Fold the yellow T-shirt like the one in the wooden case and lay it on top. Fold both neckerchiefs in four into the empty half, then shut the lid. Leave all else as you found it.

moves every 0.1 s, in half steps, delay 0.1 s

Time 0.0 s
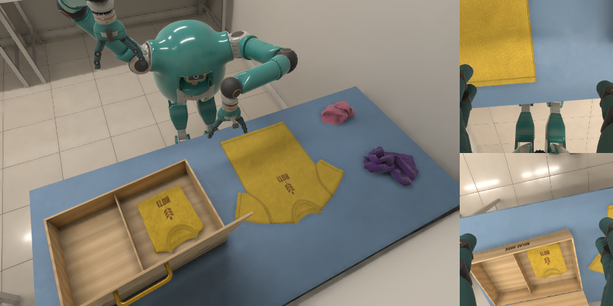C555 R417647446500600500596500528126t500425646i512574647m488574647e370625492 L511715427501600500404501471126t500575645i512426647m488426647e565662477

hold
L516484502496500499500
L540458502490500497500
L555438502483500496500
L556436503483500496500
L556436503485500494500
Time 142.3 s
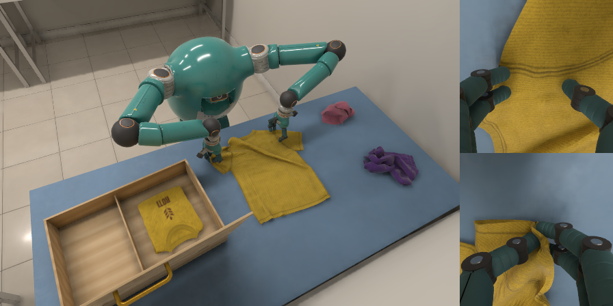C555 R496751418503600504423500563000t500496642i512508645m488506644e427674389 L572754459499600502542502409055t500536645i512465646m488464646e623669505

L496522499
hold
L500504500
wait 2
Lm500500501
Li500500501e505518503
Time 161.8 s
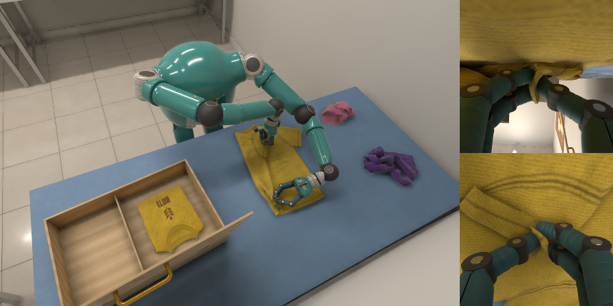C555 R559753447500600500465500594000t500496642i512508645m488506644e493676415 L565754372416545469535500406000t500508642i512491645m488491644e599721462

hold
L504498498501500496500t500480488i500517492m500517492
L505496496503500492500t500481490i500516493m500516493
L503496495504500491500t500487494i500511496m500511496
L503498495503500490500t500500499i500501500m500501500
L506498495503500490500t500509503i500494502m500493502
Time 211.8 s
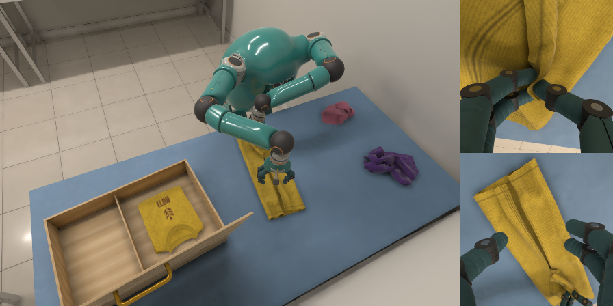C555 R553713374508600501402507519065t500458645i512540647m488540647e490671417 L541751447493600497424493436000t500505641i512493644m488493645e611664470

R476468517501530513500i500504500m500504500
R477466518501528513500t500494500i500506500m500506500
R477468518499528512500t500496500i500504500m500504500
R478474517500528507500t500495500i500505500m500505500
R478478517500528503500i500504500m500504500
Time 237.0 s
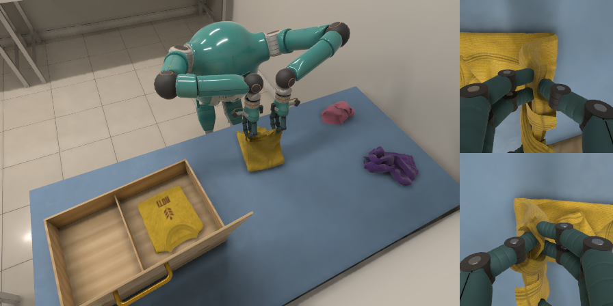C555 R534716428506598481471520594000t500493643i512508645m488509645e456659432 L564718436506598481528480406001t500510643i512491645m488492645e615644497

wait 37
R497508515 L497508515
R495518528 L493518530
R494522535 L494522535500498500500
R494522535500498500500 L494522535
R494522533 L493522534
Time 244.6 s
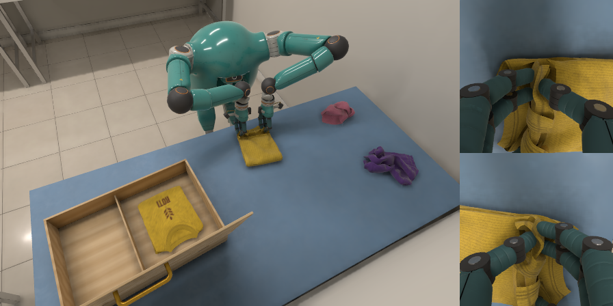C555 R529750459506598483470518593001t500491644i512509645m488510646e466674428 L558752467506598482530482406002t500510644i512491645m488491645e616654491

R499500509512500504500t500490502i500509501m500508501 L497500508512500504500t500507501i500493501m500493501
R499500509512500504500t500493501i500505501m500505500 L497500508512500504500t500508501i500493501m500493501
R497502510514502505500t500497500 L497500510514500505500t500508502i500494501m500493501e502498504
R495502514514500505500 L496500517514500505500t500504501m500496501
R493500517515500503500 L494500518514500505500t500501500m500498500
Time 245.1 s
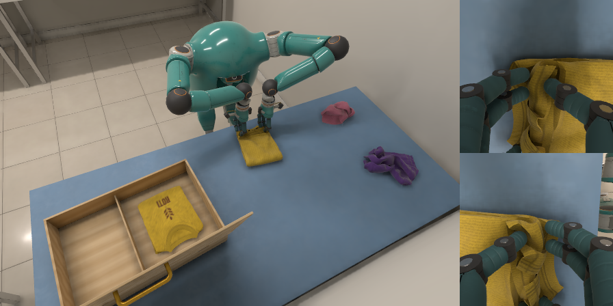C555 R528751462502600494470506595019t500481646i512517647m488517646e464676428 L557752470502600494531494405018t500519645i512484646m488483647e617654491

R494498518517500504500 L494502515515500506500
R496502517515500506500e498504499 L496502517515500506500
R496502517514500505500e500502500 L494500518514500505500
R494500518512500504500 L494500518512500504500
R492498519510500503500 L492498519510500503500
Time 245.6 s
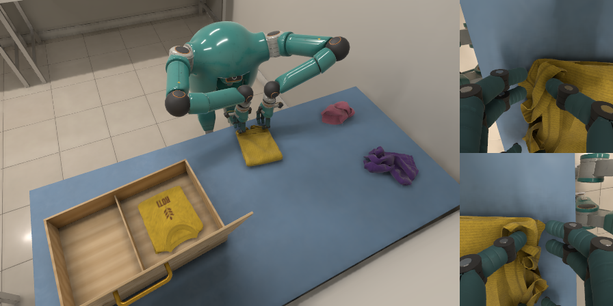C555 R526751467498600508469492595020t500481645i512517647m488517646e463677427 L556752475497600507531508405019t500519645i512483646m488482647e618656491

R492496519509500504500 L492496519510500503500
R496494517508500503500t500499500i500502500m500502500 L494494518509500504500t500501500i500498500m500499500
R497484510 L499484509
R500470503t500498500i500502500m500502500 L500470503t500502500i500498500m500498500
R501462498502500501500 L501462498
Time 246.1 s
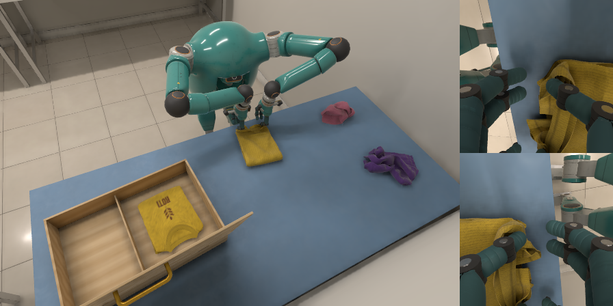C555 R525748471496599514469485594022t500480645i512519647m488519646e463676427 L554750479495599514530515406021t500519645i512481646m488481647e619655493

R501462496t500498500i500502500m500502500 L500462497t500503500i500498500m500498500
R501464496 L500462497m500498500e501478516
R502464494t500496500i500504500m500504500 L502462497t500504500i500496500m500496500e500478517
R500462480498502499500t500495500i500505500m500505500 L510462485t500504500i500495500m500495500
R497462463t500496500m500504500 L518460471498500499500t500504500
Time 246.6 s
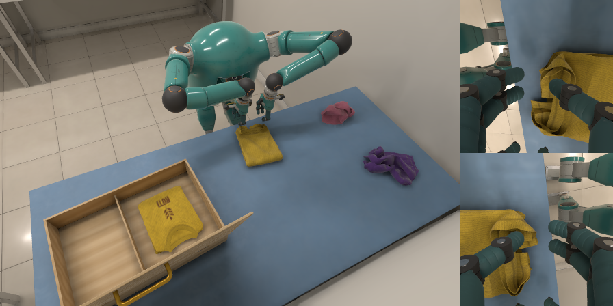C555 R525737469495599514469485594028t500477645i512522647m488522646e460670428 L555739478495599514530515406028t500524645i512478647m488478647e620650498

R495462455498500499500t500494500i500506500m500506500 L523458465t500506500i500494500m500494500
R495462455t500496500i500504500m500504500 L523458465498500499500t500504500i500496500m500496500
R494462457497500500500t500493500i500507500m500507500 L522458466498500499500t500507500i500493500m500493500
R494462457497500500500t500497500i500504500m500504500 L522458466498500499500t500504500i500496500m500496500
R494460454497500500500t500493500i500508500m500508500 L523460465t500508500i500492500m500492500
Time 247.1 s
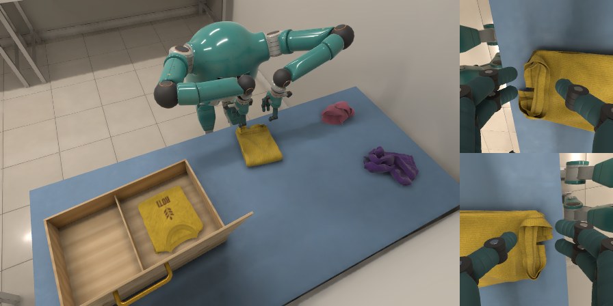C555 R524727458496599513470487594044t500469645i512530647m488530647e453666429 L561728469496599512531513406044t500531645i512470647m488470647e622648502

R494462454497500500500t500497500i500504500m500504500 L524460466498500499500t500504500i500496500m500496500
R495462455t500491500i500508500m500508500 L523460467496500499500t500508500i500492500m500492500
R497462456497500498500t500496500i500503500m500503500 L522458466t500503500i500496500m500496500e499488509
R497462456t500491500i500509500m500509500 L522458466498500499500t500508500i500491500m500491500e492484504
R495462455497500500500t500497500i500504500m500504500 L522460466t500503500i500496500m500496500
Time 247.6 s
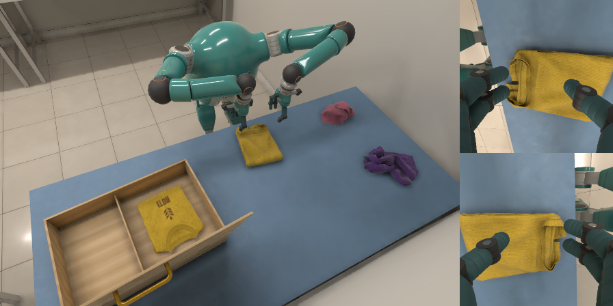C555 R522716445497599511469489595060t500461645i512538647m488538647e449663431 L567716459496599510531511405060t500539645i512462647m488462647e622645504

R493468461497500500500t500491500i500509500m500509500 L521468471497500498500t500509500i500491500m500491500
R494476467496500499500t500496500i500504500m500504500 L522474476t500504500i500497500m500497500
R497478470496500499500t500492500i500508500m500508500 L522476479496500499500t500508500i500492500m500492500
R497478470496500499500t500496500i500504500m500504500 L521476478496500499500t500504500i500496500m500496500
R497478470496500499500t500492500i500508500m500508500 L522478479494500498500t500508500i500492500m500492500
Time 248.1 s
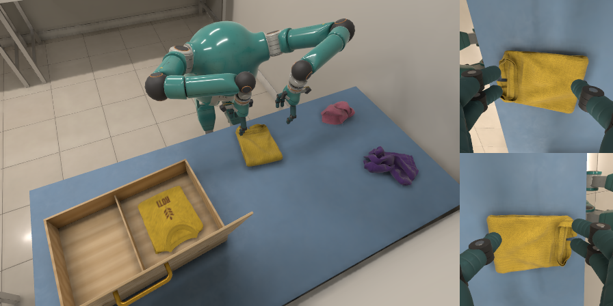C555 R521708435498600508469492595079t500451646i512547647m488547647e448661432 L573708452497600508531508405079t500549645i512453647m488453647e622644505

R495476469496500499500t500497500i500504500m500504500 L521478478t500503500i500497500m500497500
R495476469496500499500t500492500i500508500m500508500 L522478479497500498500t500508500i500492500m500492500
R495478469496500499500t500497500i500503500m500503500e494488505 L521478481497500498500t500503500i500497500m500497500
R495478469496500499500t500492500i500508500m500508500e495486507 L520478480496500499500t500508500i500492500m500492500
R497478473497500498500 L520478480496500499500
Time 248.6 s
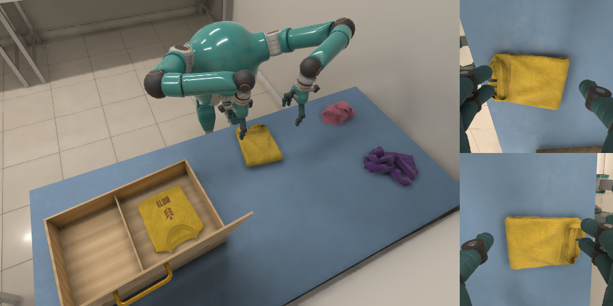C555 R519702427499600504469496595095t500443646i512555647m488555647e447658433 L579702446498600504531504405094t500556646i512445647m488445647e622644506

R497488483 L514486488
Ri500502499
hold
hold
R511518498503502502500t500503500i500497500m500497500 L495520489504502501500t500497500i500503500m500503500
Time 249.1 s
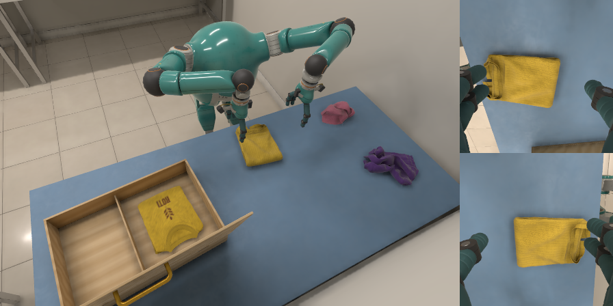C555 R519700424499600503469497595106t500438646i512561647m488561647e447657433 L581700444499600502531503405105t500562646i512440647m488440647e622644506

R522534493508502503500t500507501i500496501 L491538481510502503500t500493500
R525544489512502504500t500504500i500497500m500498500 L490546476512502504500t500496500i500502500m500501500
R524542490512502504500t500503500i500496500m500496500 L490542476512502504500t500497500i500504500m500504500
R523540492512502504500t500501499 L491542479512502504500e480516463
R523540492510500503500t500505500i500493500m500492500 L491542479510500503500t500494500i500508500m500507500
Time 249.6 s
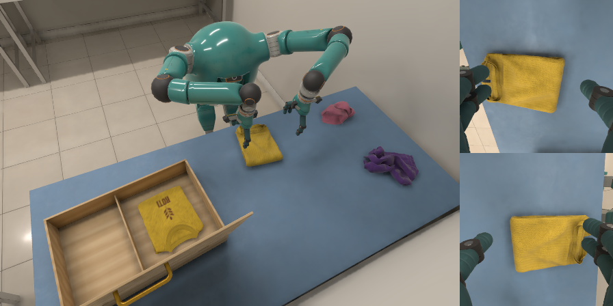C555 R525710422496599513471486595095t500444646i512556647m488556647e455663430 L579711439496599513529514405095t500556646i512444647m488444647e618649496

R523540492510502503500t500507500i500496500m500496500 L490542476510500503500t500492500i500504500m500504500
R523542492510502503500t500509500i500492500m500493500 L490544476512502504500t500491500i500507500m500507500
R524540490512502504500t500507500i500496500 L491544479512502504500t500493500i500504500m500504500
R524540490512502504500t500506500i500492500m500492500 L491542479510502503500t500494500i500508500m500507500
R523540492510502503500t500505500i500495500m500495500 L491542479509502504500t500495500i500504500m500504500
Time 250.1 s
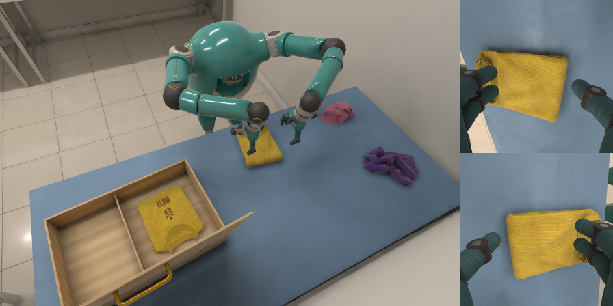C555 R532721420493597524473475593076t500454646i512547647m488547647e465671429 L576722433493597524527525407076t500546646i512453647m488452647e612656486

R523540492510502503500t500506500i500492500m500495500 L491542479509502504500t500494500i500508500m500508500
R523540492510502503500t500506500i500495500m500495500 L491544479512502504500t500495500i500505500m500504500
R523540492510500503500t500503500i500495500m500495500 L491542479512502504500i500505500m500504500
R518538496509500504500t500504500i500495500m500495500 L490540483510500503500t500496500i500505500m500505500
R511536498509500504500t500505500i500495500m500495500 L491536491509500501500t500495500i500505500
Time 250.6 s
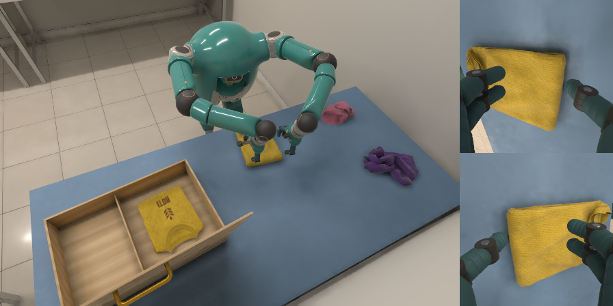C555 R537732418490593535475464590062t500461646i512539647m488540647e475679429 L573734427490593535525536410062t500539646i512461647m488459647e604667477

R510534497509500501500i500495500m500495500 L492534494509500501500t500495500i500505500m500505500
R510534497509500501500t500505500i500495500m500495500 L493534493508500503500t500495500i500505500m500505500
R508534499508500503500t500505500i500495500m500495500 L495536494509500504500t500496500i500505500m500505500
R510534500508500503500t500506500i500495500m500495500 L493534495510500503500t500495500i500505500m500505500
R510534500510500503500i500495500m500495500 L492534494509500501500t500496500i500506500m500506500
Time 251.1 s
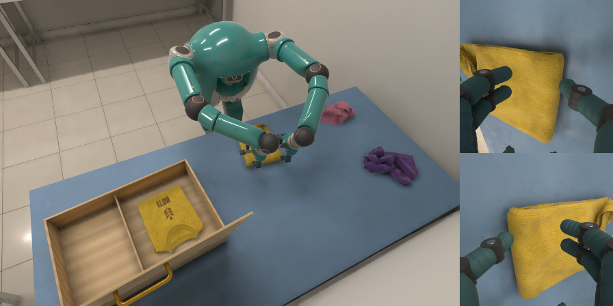C555 R540741418488590542476456587047t500468646i512532647m488533647e482686430 L571743426488590543524545414047t500532646i512468647m488466647e598676472

R508532499509500501500t500503499i500498499m500498499 L492532494508500503500m500506500
R504520498504500501500t500508498i500493499m500494499 L495520497t500494499i500505499m500505499
Rt500501500i500498500m500497500 Lt500499500i500501500m500502500
L500500500m500501500
Rt500497501 Li500499500
